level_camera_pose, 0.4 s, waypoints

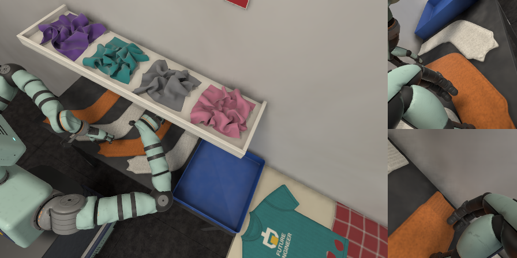R -70 919 471, -1 100 -1, 46 2 89, 44, tips 13 11 105, 17 68 105, 4 68 105. L -305 901 369, 0 100 0, -99 0 -10, 44, tips 13 -11 105, 17 -68 105, 4 -68 105. Base. Camera 1776, 10 89 45, 99 -12 0
R482730368499600499546502589044t500500500i500500500m500500500 L424725342500600500401500490044t500500500i500500500m500500500 B500500500

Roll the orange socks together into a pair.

R488736380499600500546501589044i500499500m500499500 L425736342500600500401500490043
